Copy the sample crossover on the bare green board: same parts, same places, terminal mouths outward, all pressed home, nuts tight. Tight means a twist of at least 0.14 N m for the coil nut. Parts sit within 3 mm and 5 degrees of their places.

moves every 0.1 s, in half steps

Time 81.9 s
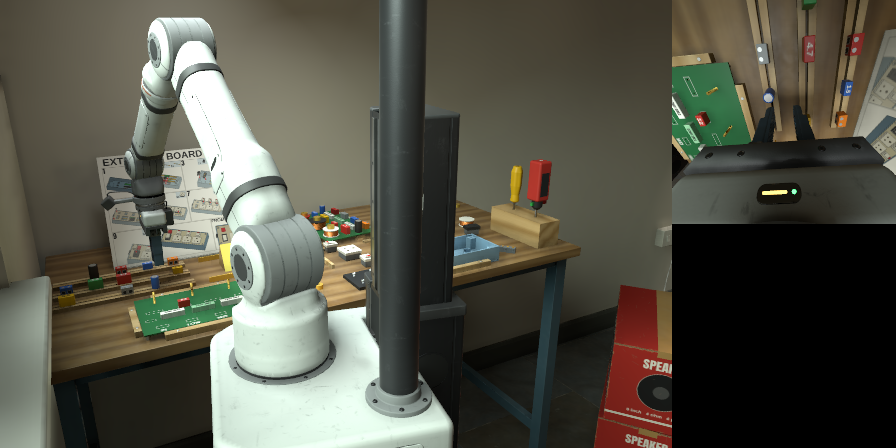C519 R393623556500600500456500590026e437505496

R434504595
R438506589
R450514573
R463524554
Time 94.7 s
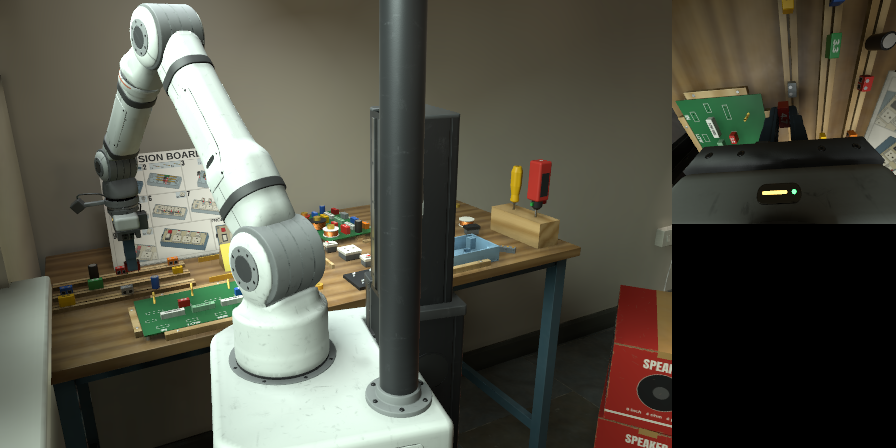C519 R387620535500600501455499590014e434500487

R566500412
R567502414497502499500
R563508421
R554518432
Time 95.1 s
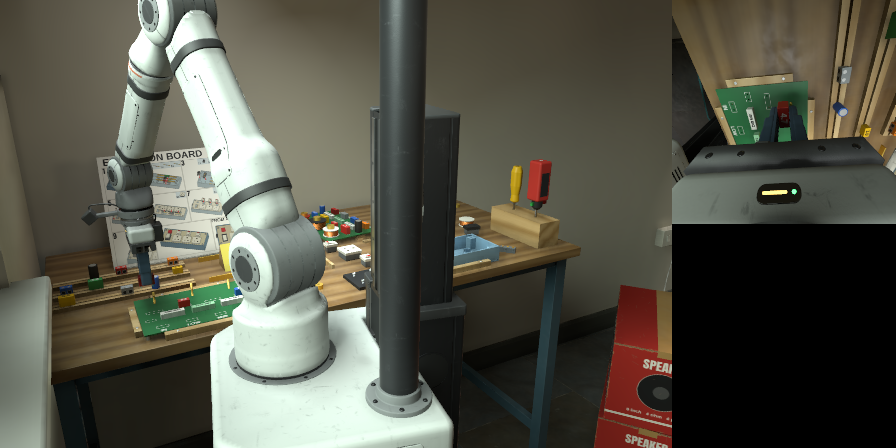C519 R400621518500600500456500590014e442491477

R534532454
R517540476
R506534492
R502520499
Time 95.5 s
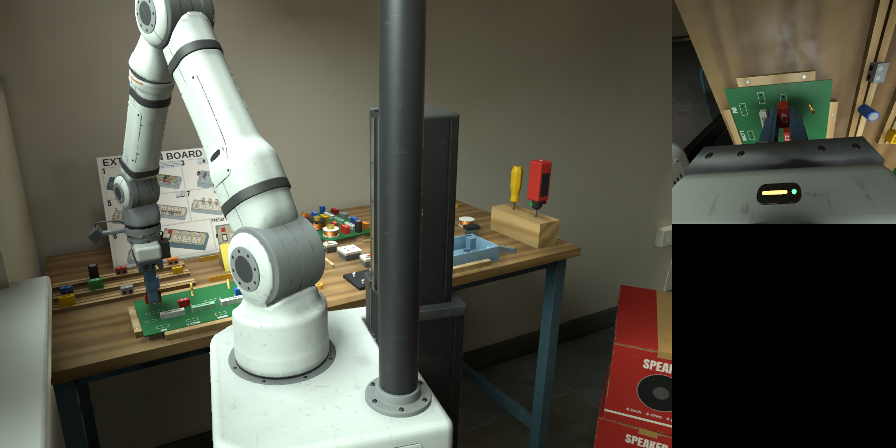C519 R403628514500600500456500590014e441492477

R502510499
hold
R500502500
hold
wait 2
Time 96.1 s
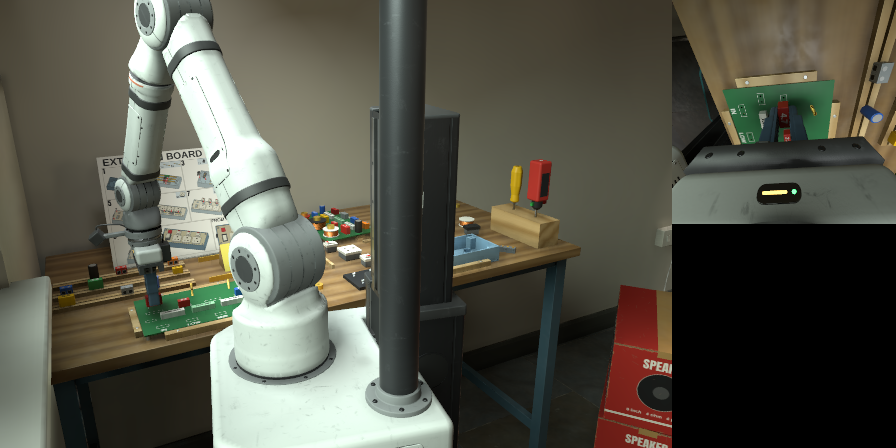C519 R404629513500600500456500590014e440492478

R500500500
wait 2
R498502501
R498506501
R496510499
R497512499
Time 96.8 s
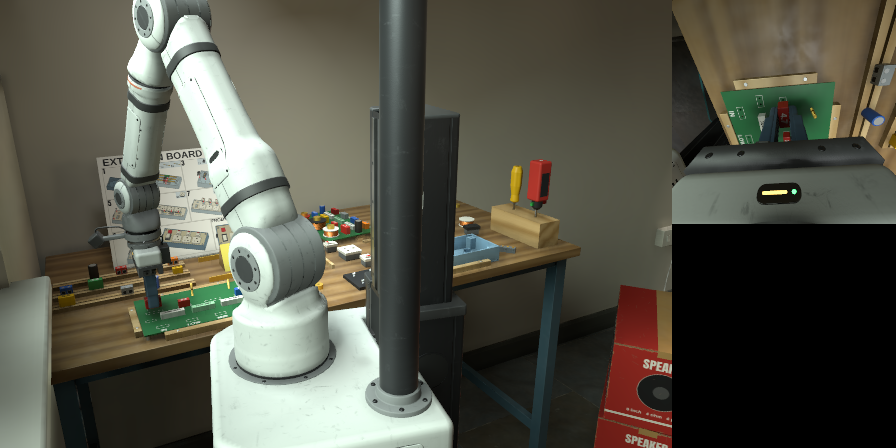C519 R403630513500600500456500590014e439493479

R500512500
R502512499
R500512500
R500514500
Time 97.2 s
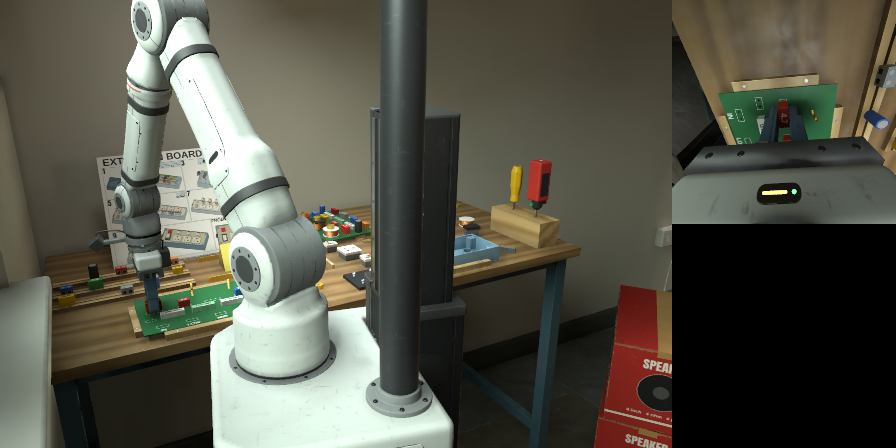C519 R403632513500600500456500590014e438494480

R500516500
R500518500500500500500
hold
R500506500
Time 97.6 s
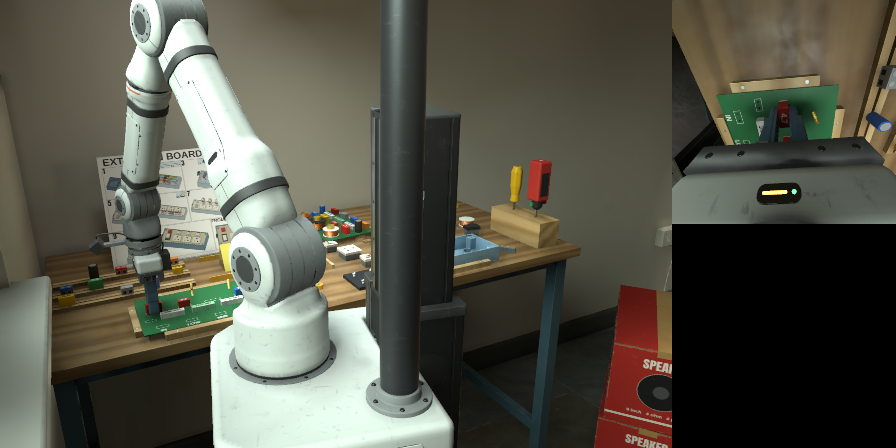C519 R403633513500600500456500590014e437495481

R500500500500500500510
R500500500500500500509
hold
hold
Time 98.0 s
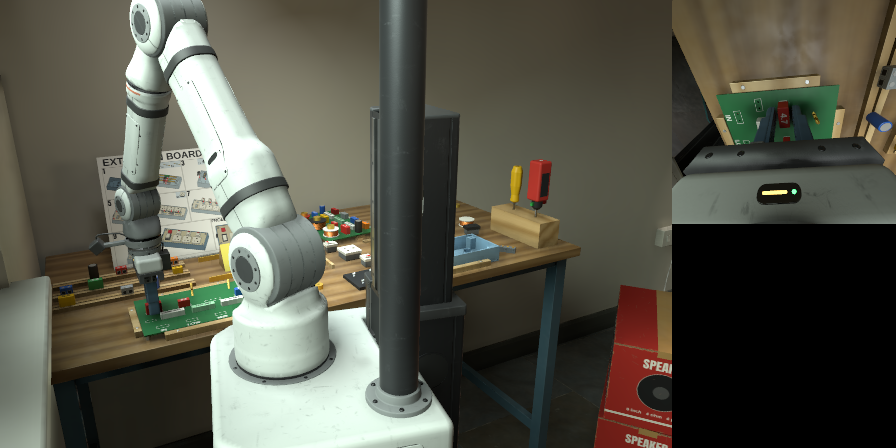C519 R403633513500600500456500590023e437495480

hold
hold
R500486500
R498470501
R490456503
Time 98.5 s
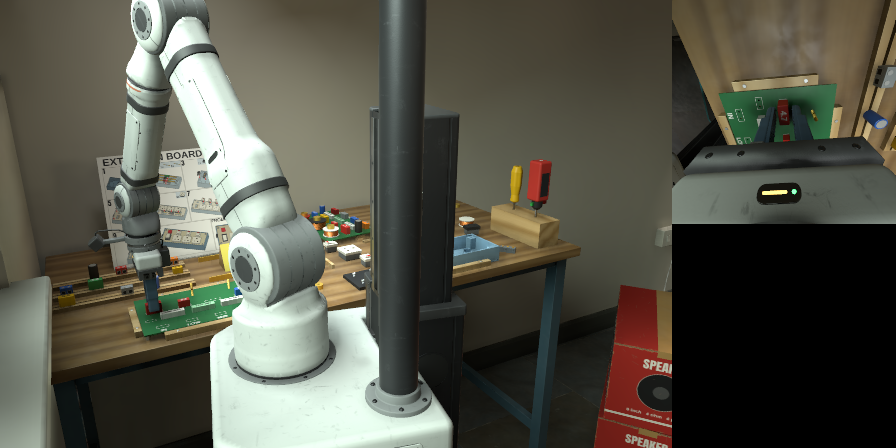C519 R403631513500600500456500590023e439493479

R475452506
R442462514
R411478522500500500506
R391492526
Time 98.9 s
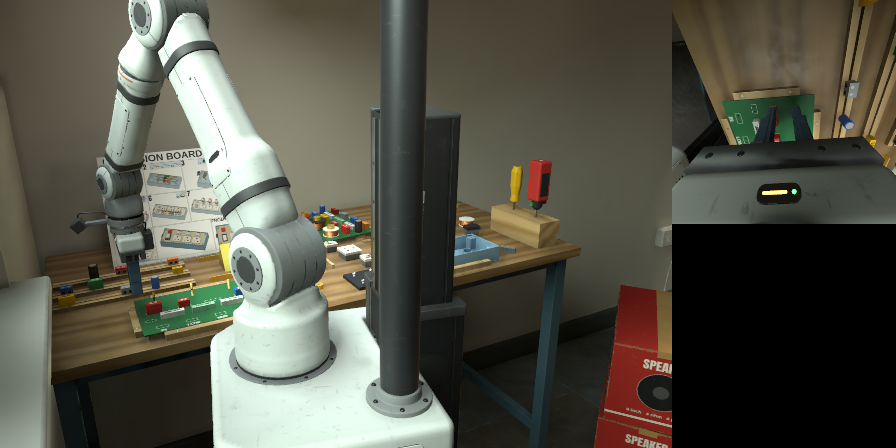C519 R392623516500600500456500590023e437493477

R387498528
R387500528
R387502528
R393504526
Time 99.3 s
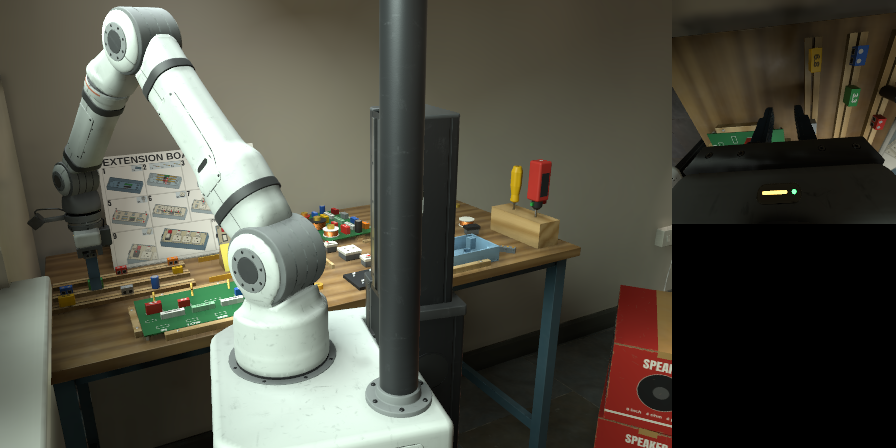C519 R368623522500600500456500590029e424503481

R407506523
R428512519
R450518514
R475520506
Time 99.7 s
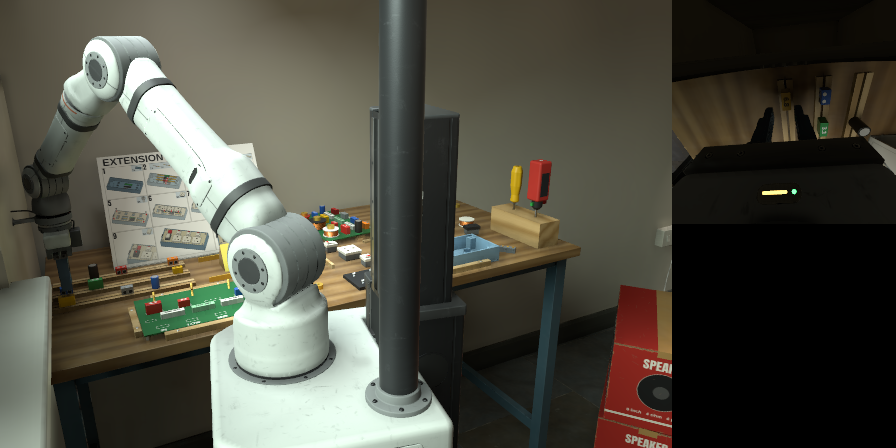C519 R353625526500600500456500590029e415512484

R490518501
R500512500
hold
R502502499
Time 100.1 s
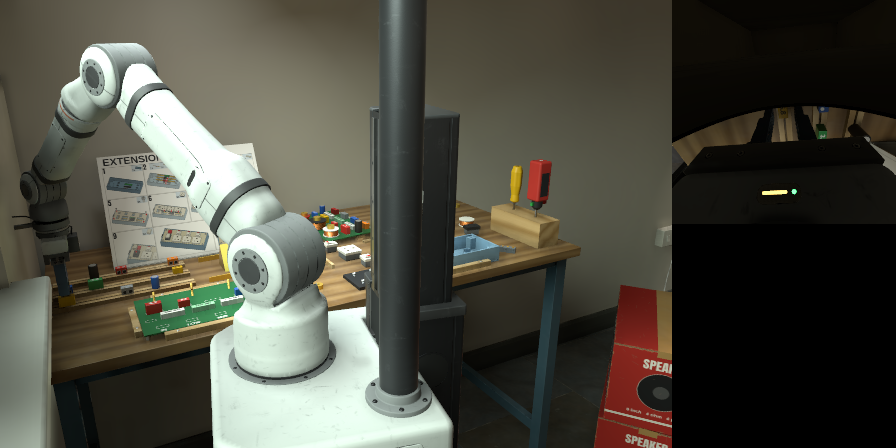C519 R351628526500600500456500590029e414514484

hold
R500500500
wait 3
R500512500
R502526499
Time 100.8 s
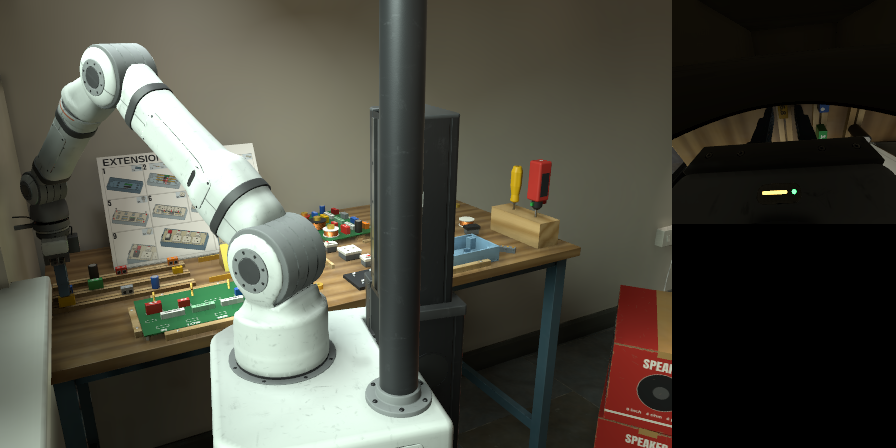C519 R351628526500600500456500590029e413514485

R501530497
R501522497
R500512500
R500504500
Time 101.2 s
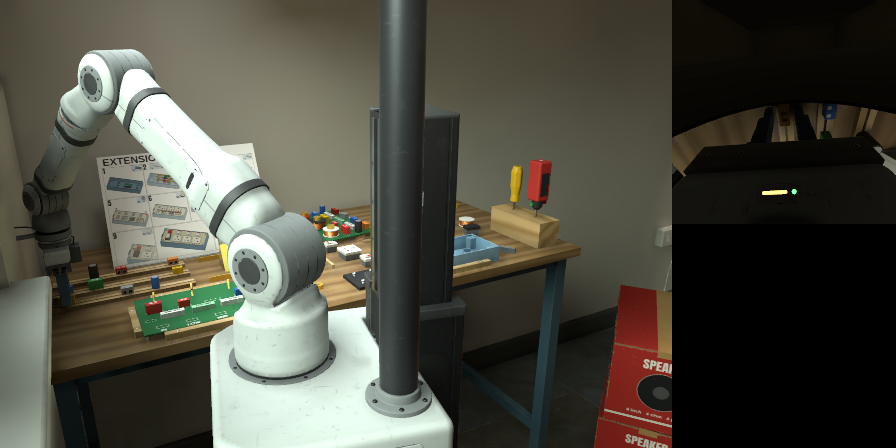C519 R352633526500600500456500590029e412517485

hold
R500498500500500500471
hold
hold
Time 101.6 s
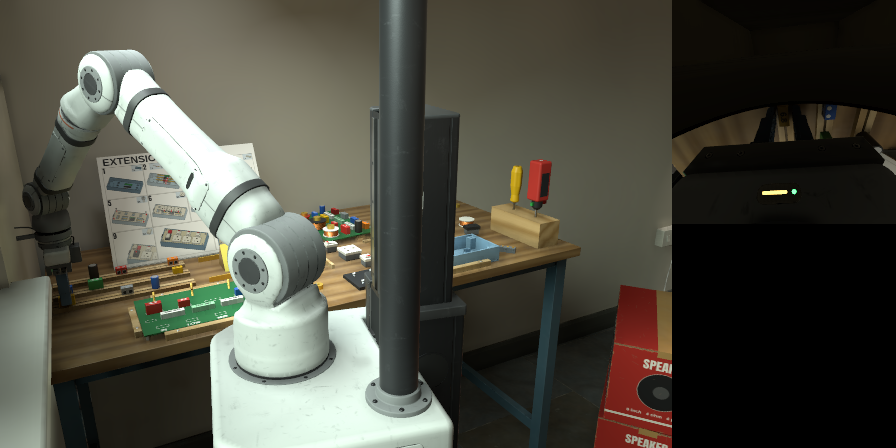C519 R351633526500600500456500590019e412517486

hold
hold
hold
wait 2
R500488500
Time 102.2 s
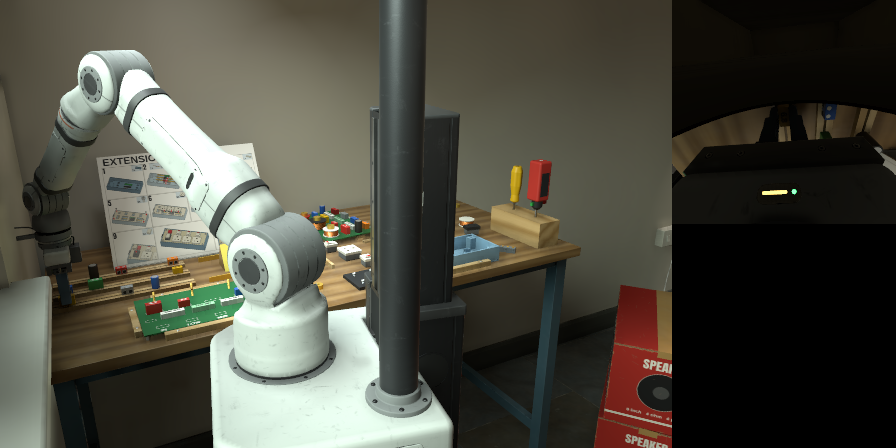C519 R352633526500600500456500590014e412517486

R500472500
R502452499
R508440499
R534448500
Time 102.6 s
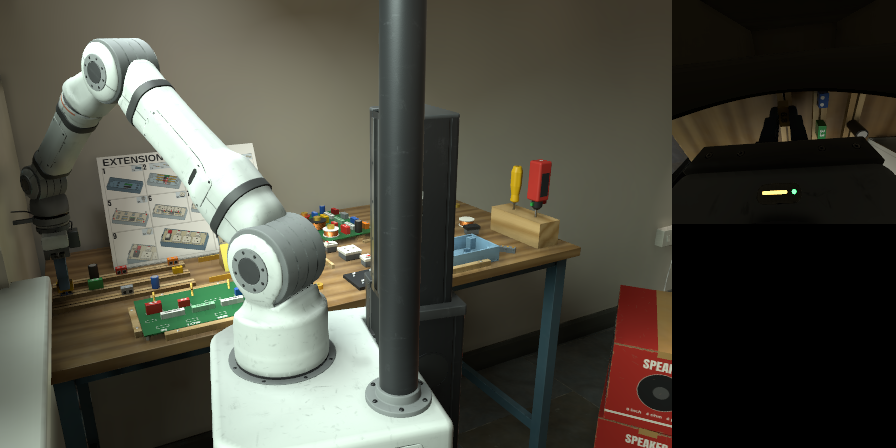C519 R353623526500600500456500590014e415512484

R563462501
R591480503
R606490502
R614498502
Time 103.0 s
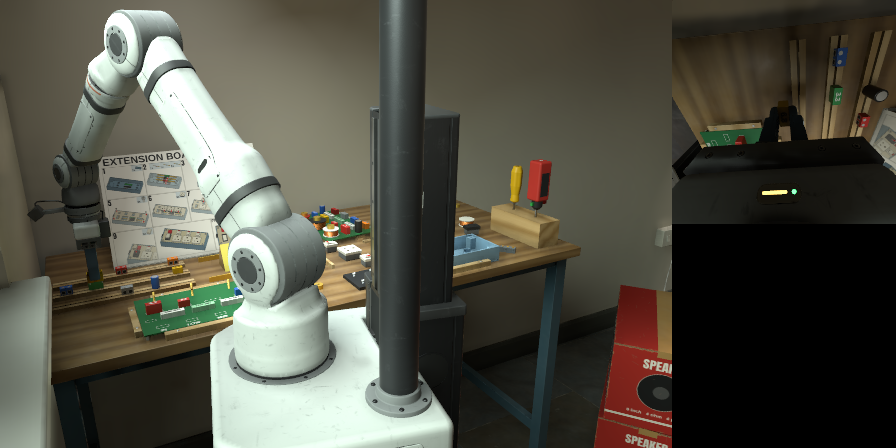C519 R372620526499600500456500590014e426502482

R614498502
R614500502
R614500502
R614500502
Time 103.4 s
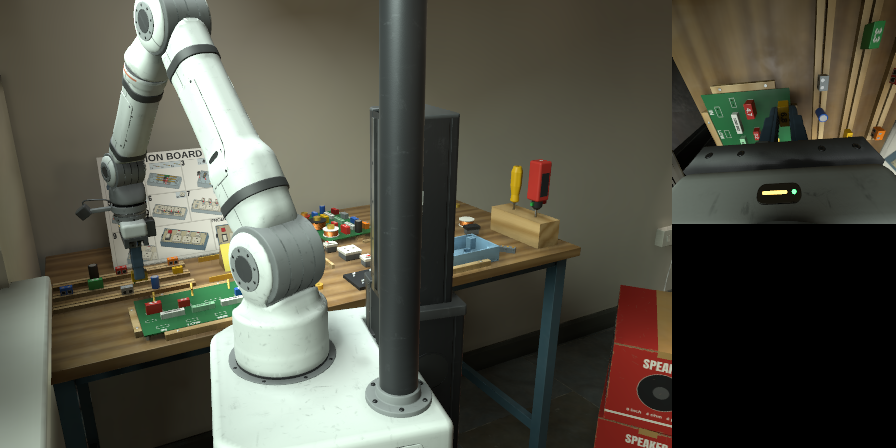C519 R396620527499600500456499590014e439494481

R612498502
R611498500
R611502500
R603508501
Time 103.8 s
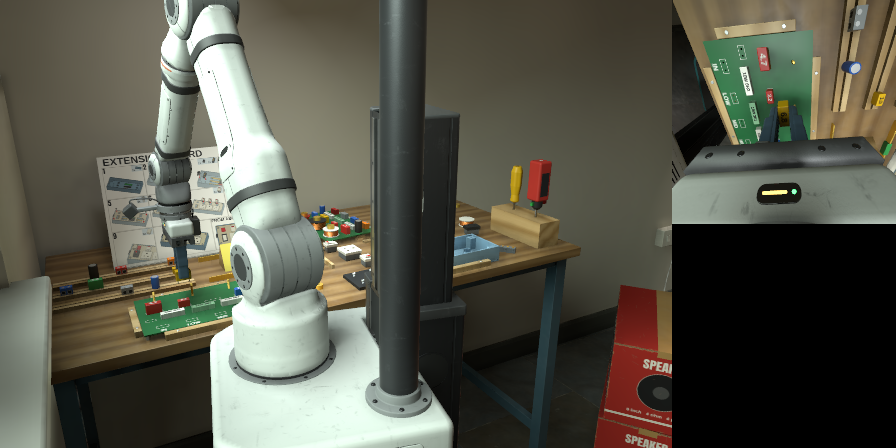C519 R419620527500600500456499590014e451489479

R589518503
R561532501
R534540500
R511534501
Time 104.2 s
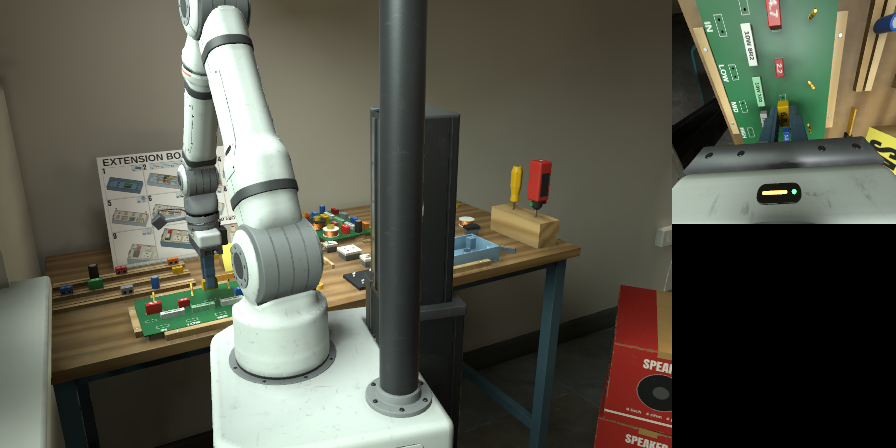C519 R430627527500600500456500590014e455489482

R502522499500500500500
R500510500
R500506500
hold
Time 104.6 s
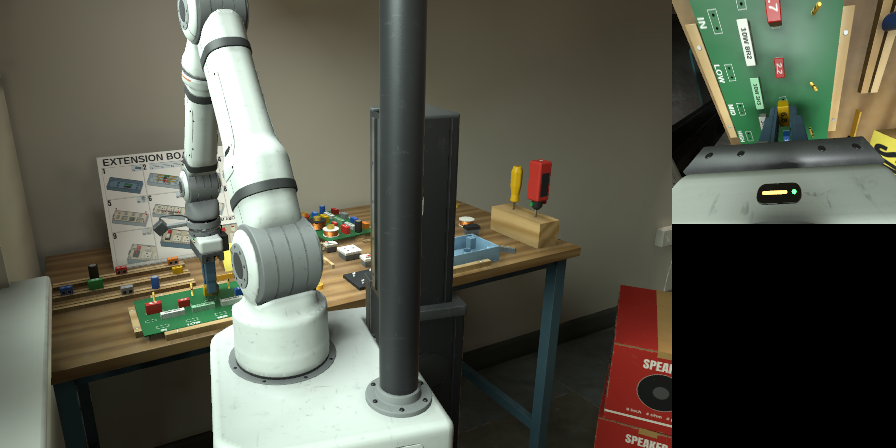C519 R430629527500600500456500590014e454491485

R500502500
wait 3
R500500500
R500504500
R502506499
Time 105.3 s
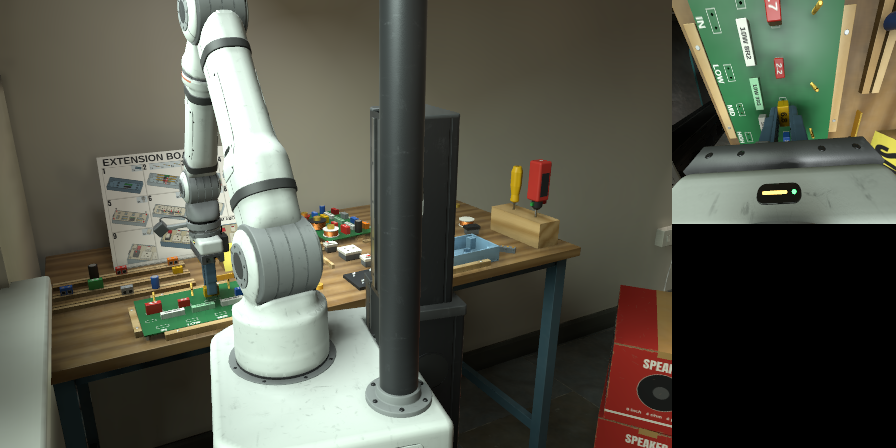C519 R430630527500600500456500590014e454491485

R502510499
R500510500
R500512500
R500514500
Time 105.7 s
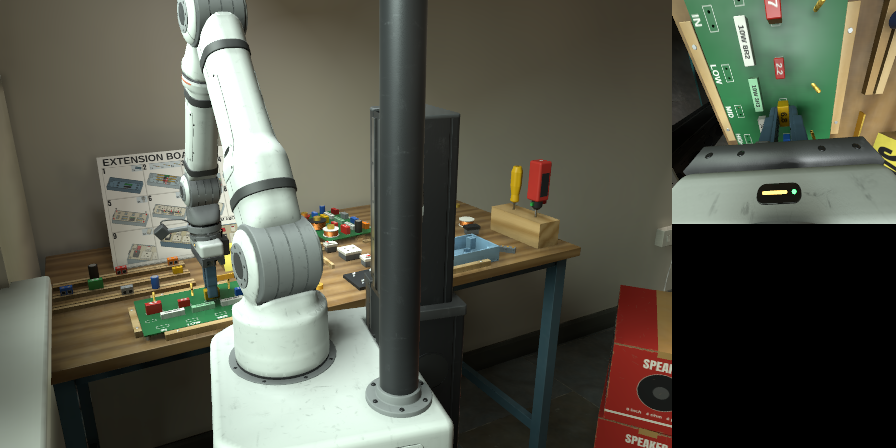C519 R431631527500600500456500590014e453492487

R500516500
R500518500
R500516500
R500500500
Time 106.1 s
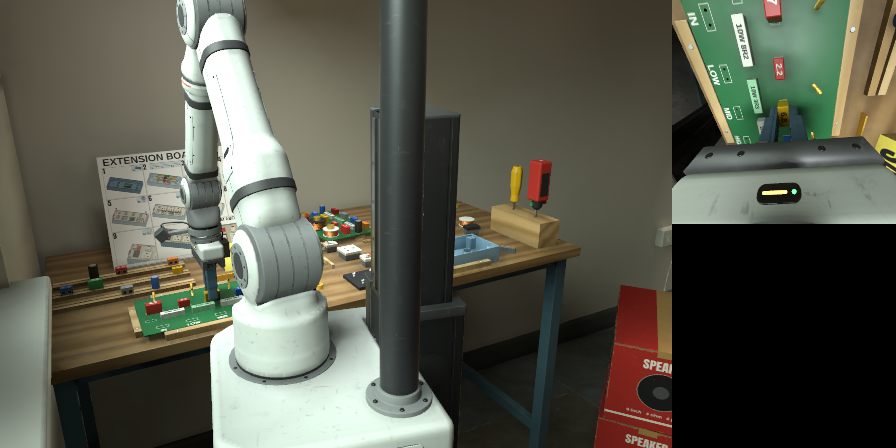C519 R431633527500600501456499590014e452492488

hold
hold
hold
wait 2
R500500500500500500510
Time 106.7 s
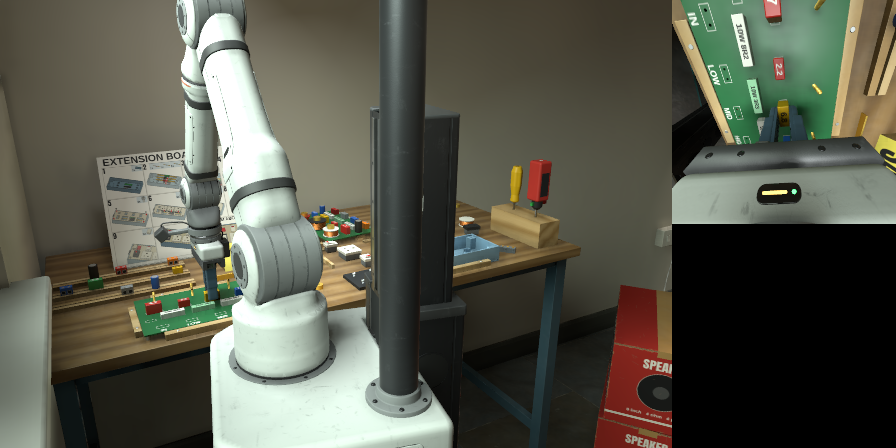C519 R431633527500600500456500590014e452492488

R500500500500500500509
hold
hold
hold
R500490500
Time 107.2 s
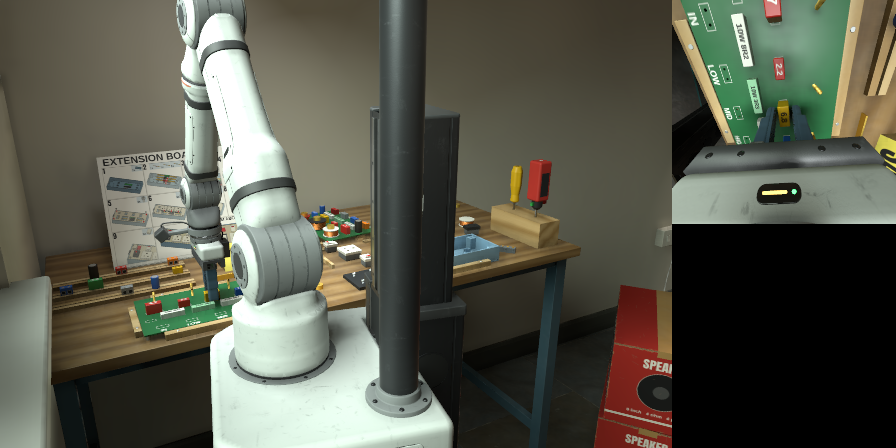C519 R431633527500600500456500590023e452492488

R498476501
R493462511
R483454524
R466464551
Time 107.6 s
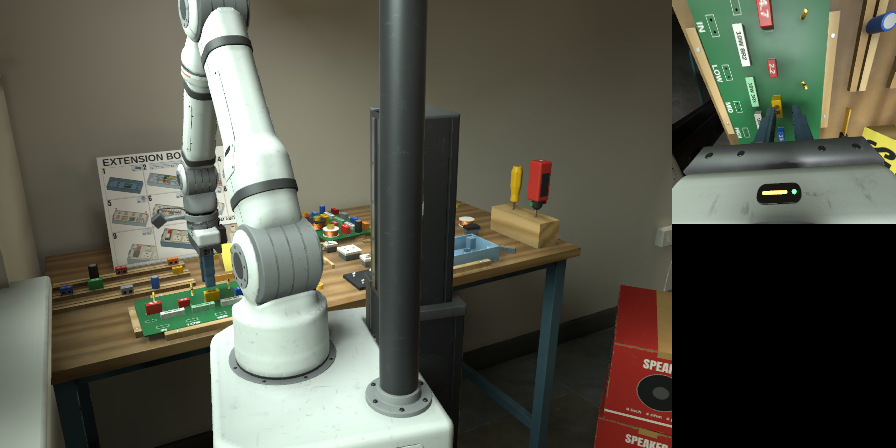C519 R429626529500600500456500590023e454490484

R448480575498500501506
R437494591
R434498596
R434500595
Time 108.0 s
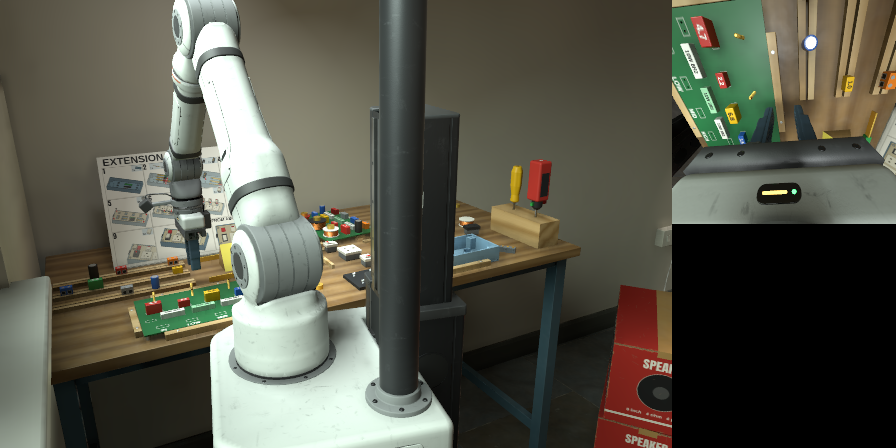C519 R416623549500600499456501590029e449496492

R436502596
R434502596
R434500596
R437502591
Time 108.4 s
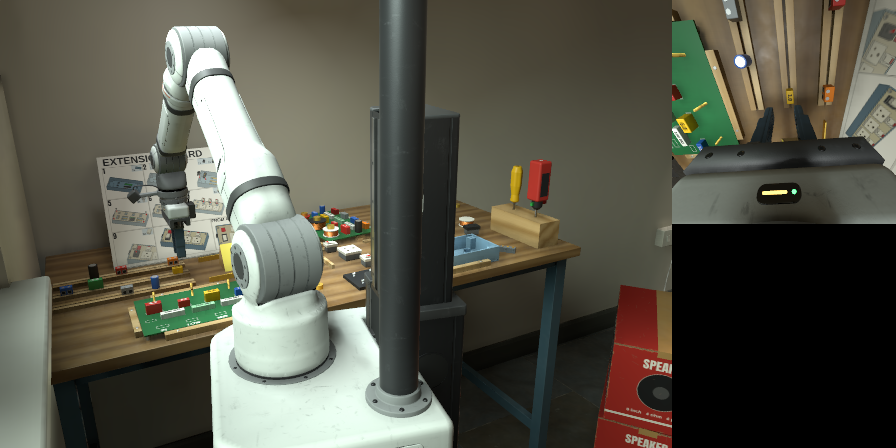C519 R402623569500600499456501590029e441508503

R443506585
R454514567
R465524549
R481526527
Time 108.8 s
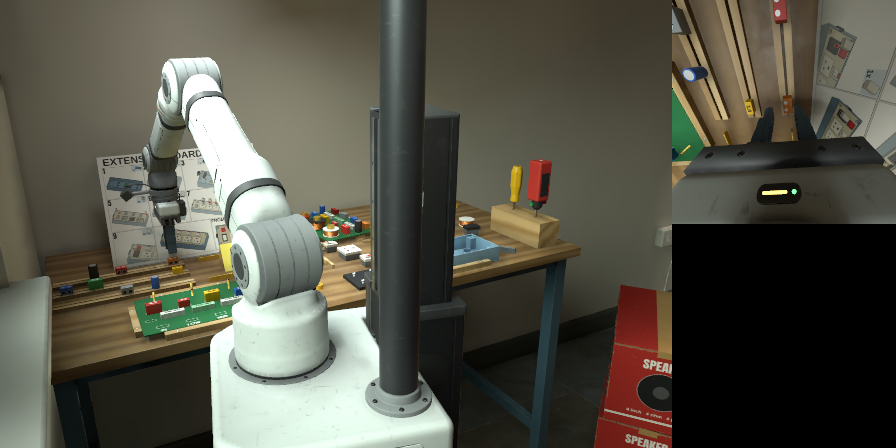C519 R393627582500600499456501590029e435521512

R493520511
R500512500
hold
R500502500
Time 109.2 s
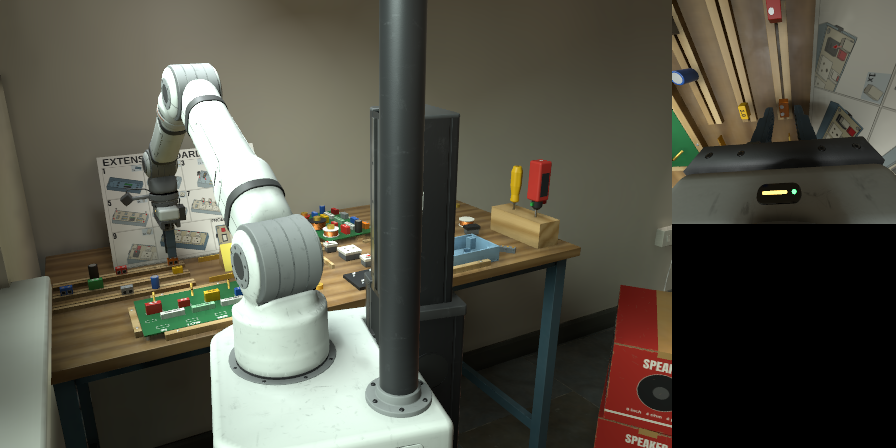C519 R393629582500600500456500590029e435524514

R500500500
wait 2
R500512500
R502524499
R503528501
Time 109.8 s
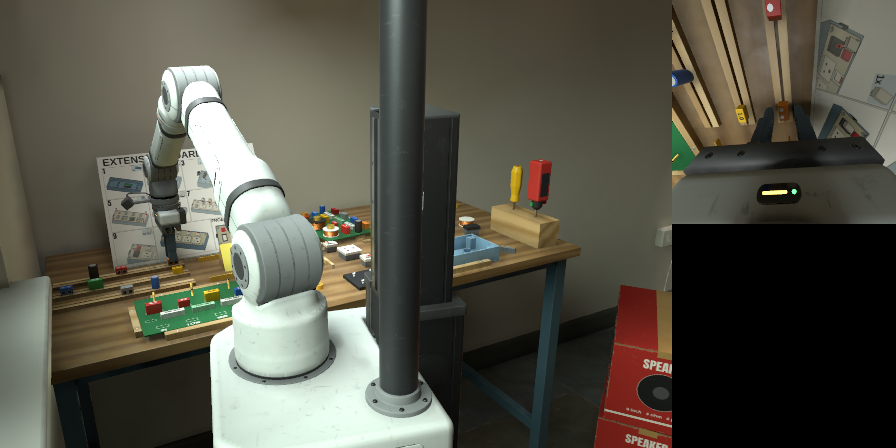C519 R393632582500600500456500590029e434525514

R503522501502498499500
R500512500
hold
R500500500
R500500500500500500471
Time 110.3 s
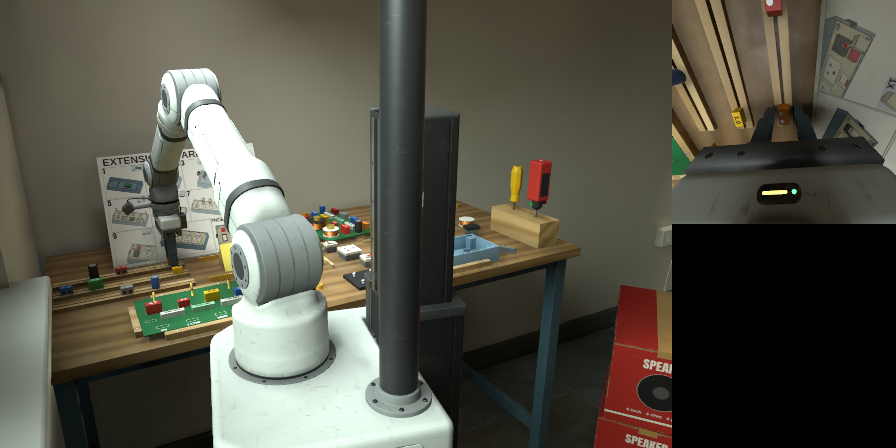C519 R393634583500600500455500589029e434526515

hold
hold
hold
hold
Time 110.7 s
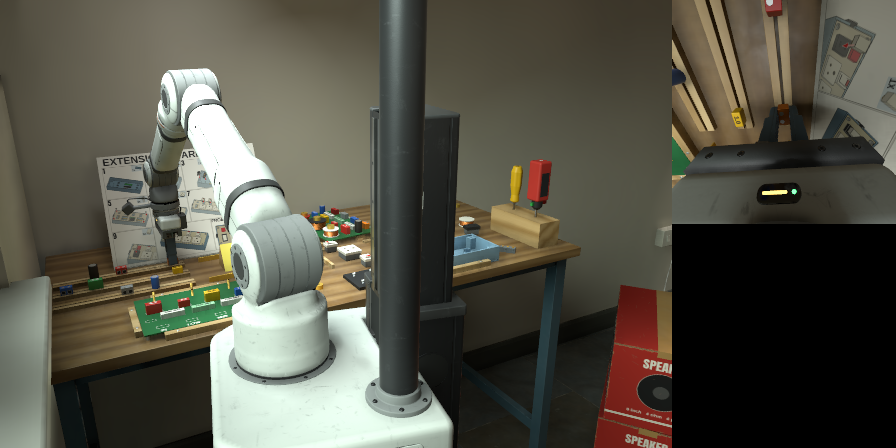C519 R393634582500600500455500589015e434526515

hold
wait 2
R500486500
R500472500
R502452499
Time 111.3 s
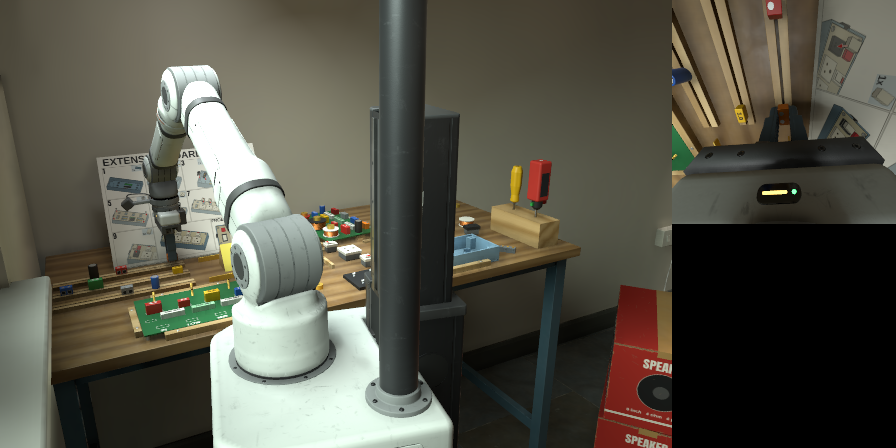C519 R393631582500600500455500589014e434525514

R502442493
R508446466
R515462434
R522480405
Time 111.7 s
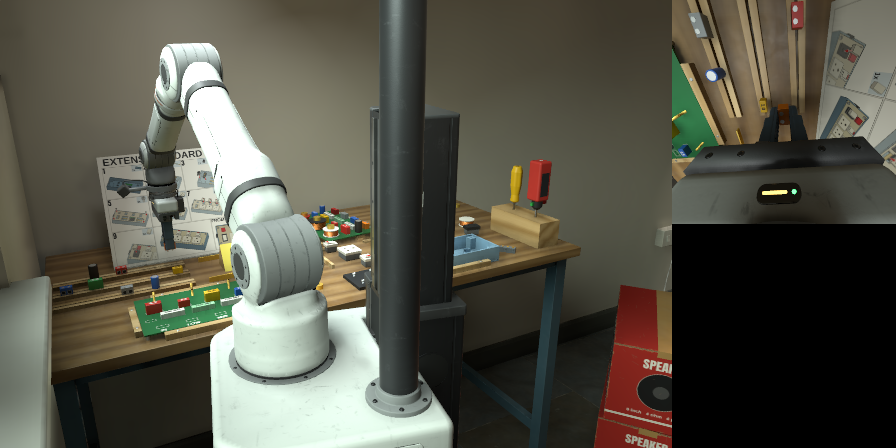C519 R395621573500600501455499589014e437515508

R527492387
R530498377497502499500
R530498375
R530498375
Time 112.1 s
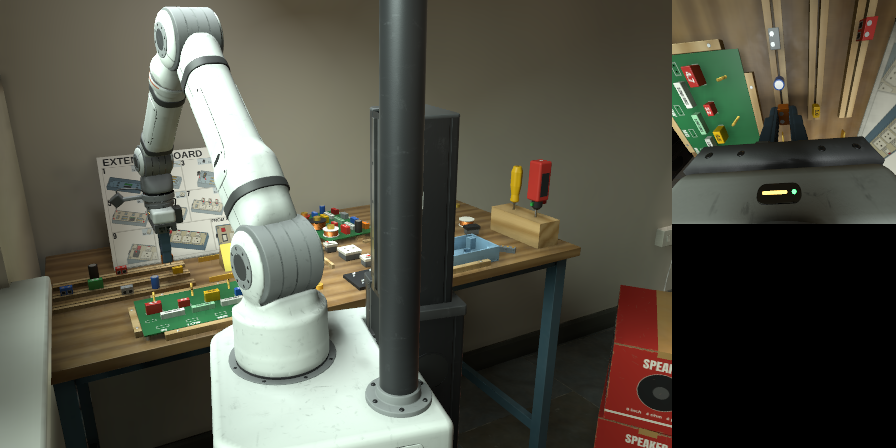C519 R401621548500600500456500590014e441501494

R530500375
R530500375
R530500375
R530498375
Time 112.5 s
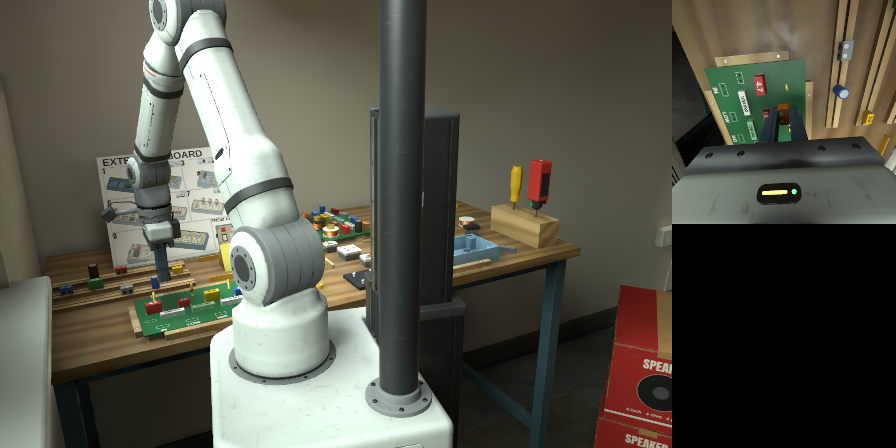C519 R407621522500600500456500590014e445491480

R529500380
R525508393
R520518410
R514532439
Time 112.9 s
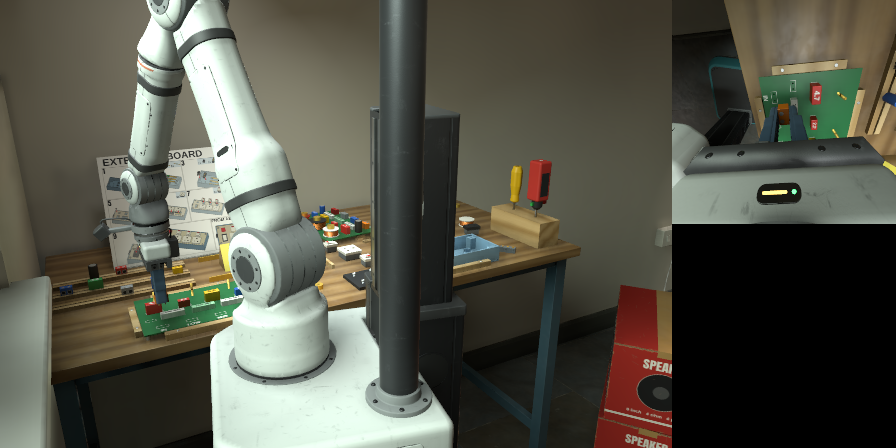C519 R412623501500600500456500590014e448486468

R508540466500500500500
R503534489
R499522498
R500512500
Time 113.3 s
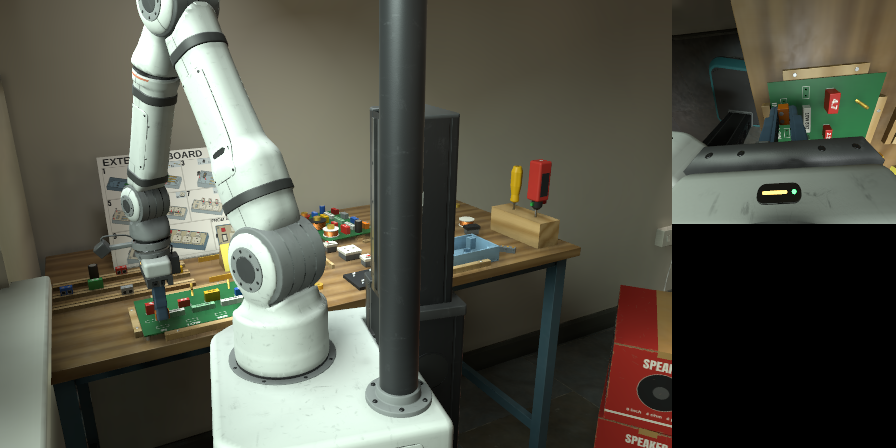C519 R412630498500600500456500590014e444488470

R500506500
R500502500
hold
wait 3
R498502501
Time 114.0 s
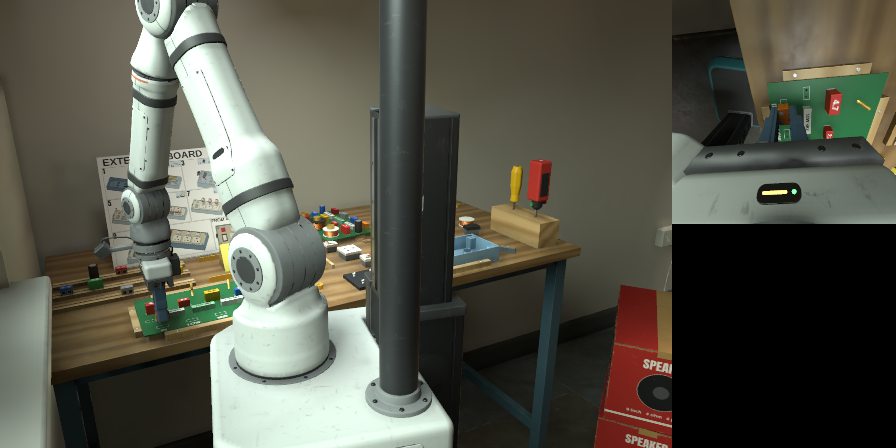C519 R412630498500600500456500590014e444488471

R496504499
R496506499
R498508501
R500510500
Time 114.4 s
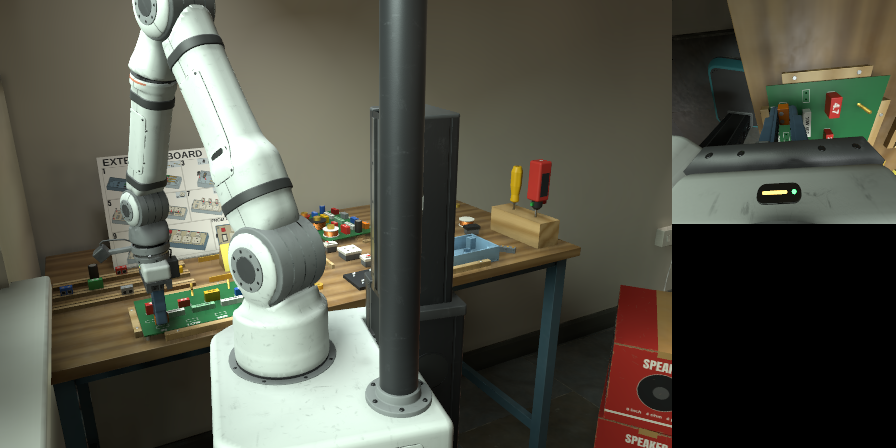C519 R412632498500600500456500590014e442489472

R500512500
R500512500
R500516500
R500512500
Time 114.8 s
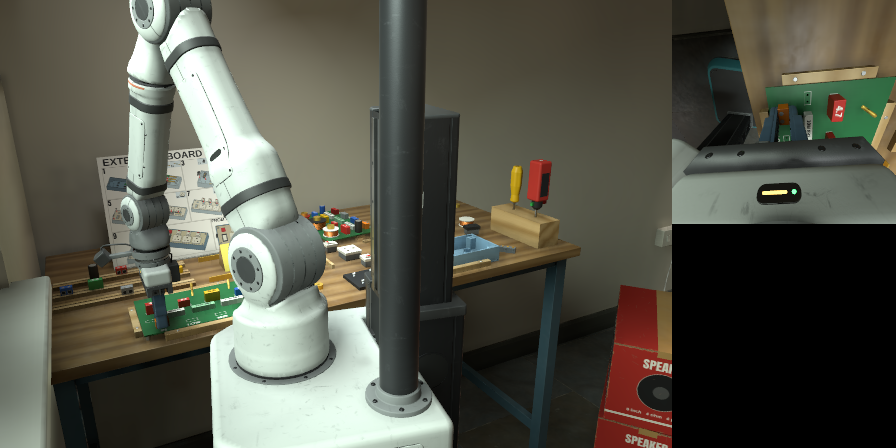C519 R412634498500600500456500590014e441490473

R500510500
R500506500
R500502500500500500510
R500500500500500500509
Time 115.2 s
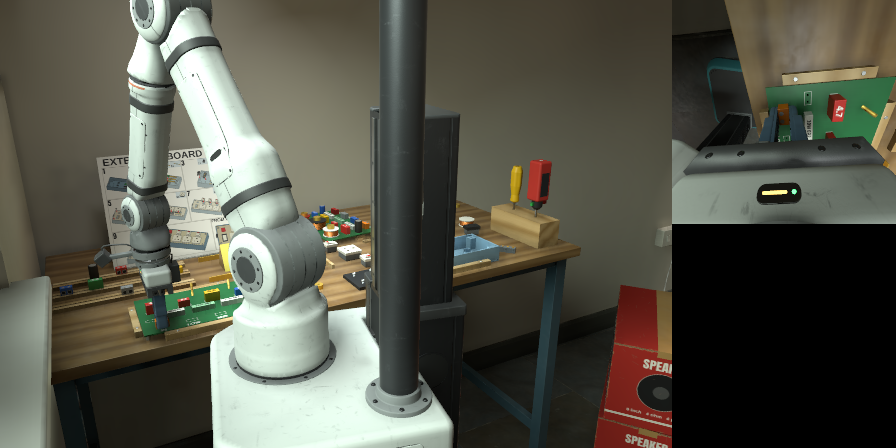C519 R412634498500600500456499590016e441490473

hold
R500498500
hold
hold
hold
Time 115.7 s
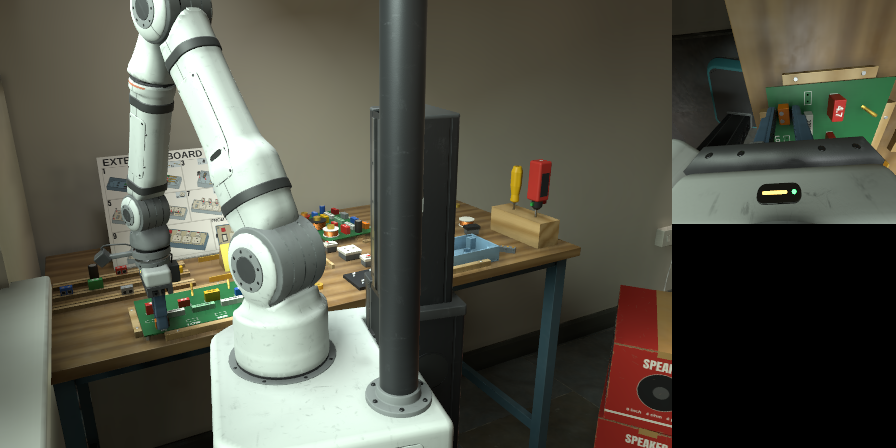C519 R412634498500600500456500590023e441490473

R500486500
R499470503
R490456507
R477452514
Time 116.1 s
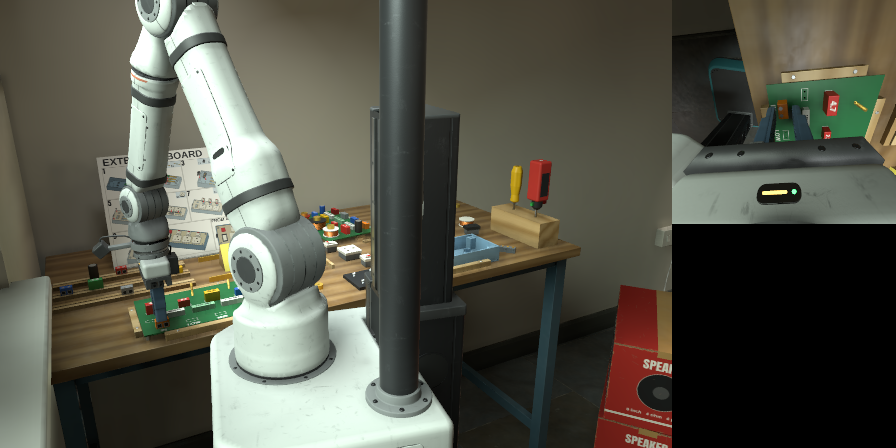C519 R412630498500600500456500590023e444487470

R449462531
R422478550500500500506
R404494562
R400500563
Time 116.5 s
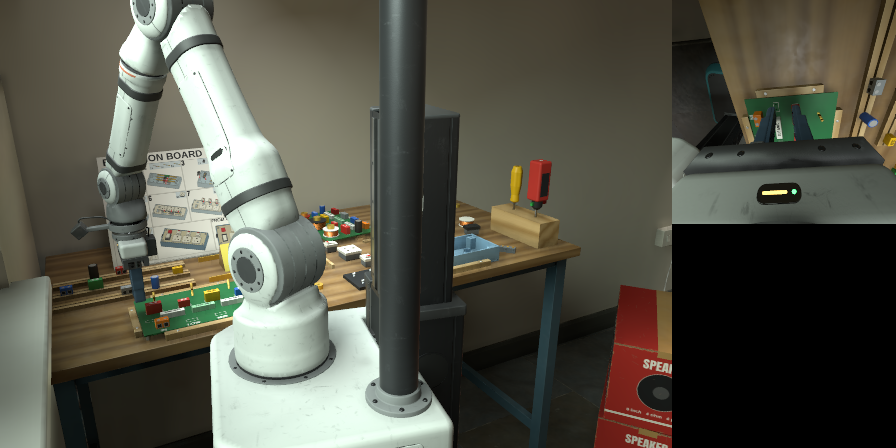C519 R397623508500600500456500590025e440490472

R400500561500500500500
R400500561
R400500563
R400500563
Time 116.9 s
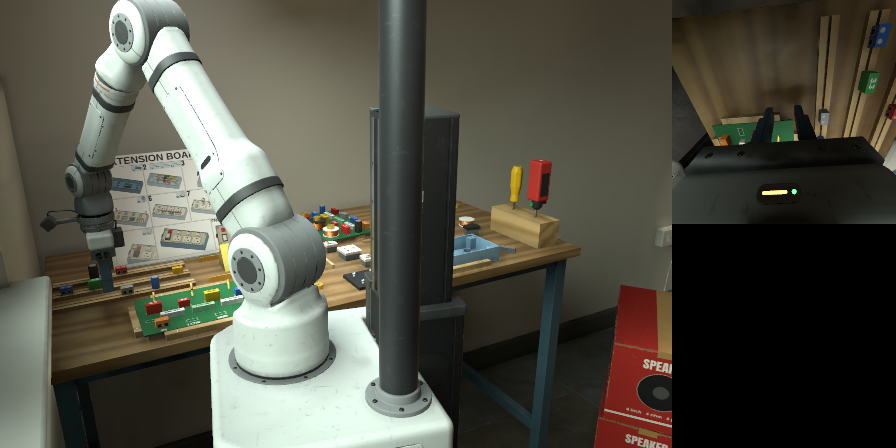C519 R376623521501600500456500590029e428499480

R400500563
R400502563
R406504559
R414508554
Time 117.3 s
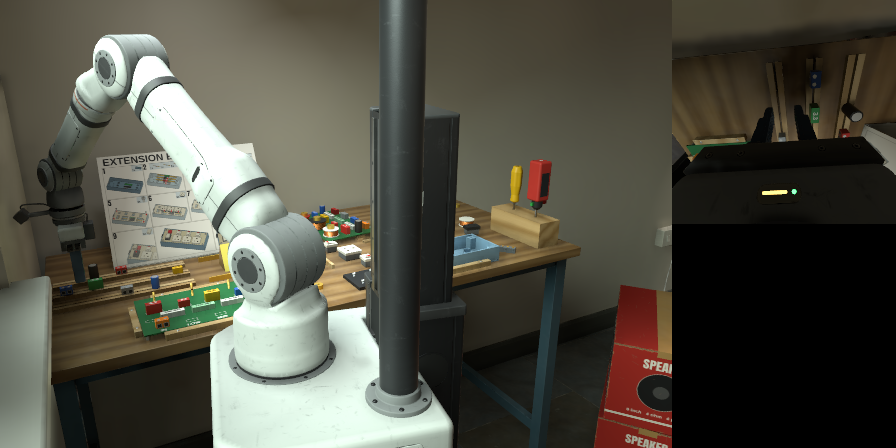C519 R356623534501600500456500590029e417513487

R432516543
R451524530
R476524516
R491518505
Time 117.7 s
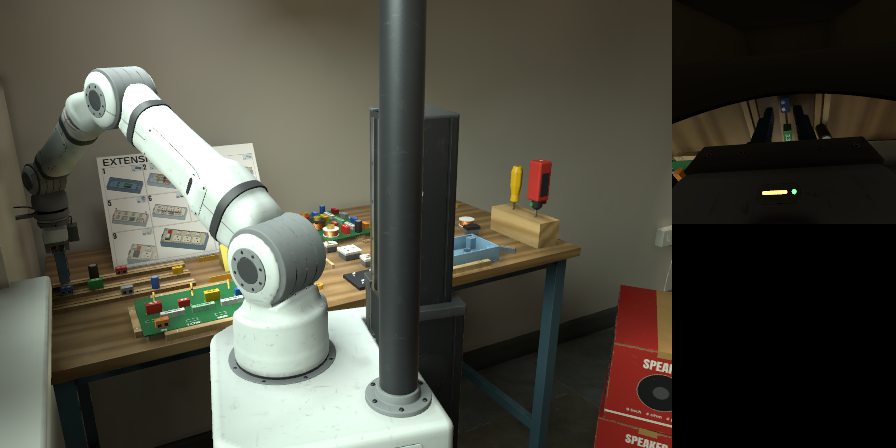C519 R345627541501600500456500590029e410524492

R500510500
R500506500
hold
hold
